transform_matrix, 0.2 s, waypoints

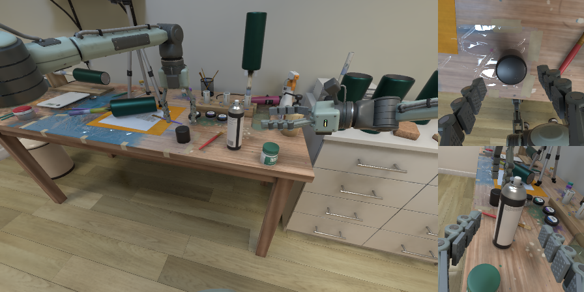R 598 -175 838, 48 84 -25, 87 -50 0, 80. L 706 104 789, 1 1 -100, 3 -100 0, 72. Camera 155 -4 1068, 80 -4 -60, -5 -100 0
right matrix: 0.127 0.867 0.482 0.598 0.219 -0.498 0.839 -0.175 0.967 -0.001 -0.254 0.838; gripper: 0.080
left matrix: 1.000 0.028 0.012 0.706 0.028 -1.000 0.005 0.104 0.012 -0.005 -1.000 0.789; gripper: 0.072

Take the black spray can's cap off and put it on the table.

right matrix: 0.129 0.866 0.482 0.598 0.218 -0.499 0.838 -0.175 0.967 -0.003 -0.254 0.837
left matrix: 1.000 0.026 0.010 0.705 0.026 -1.000 0.008 0.104 0.011 -0.008 -1.000 0.822
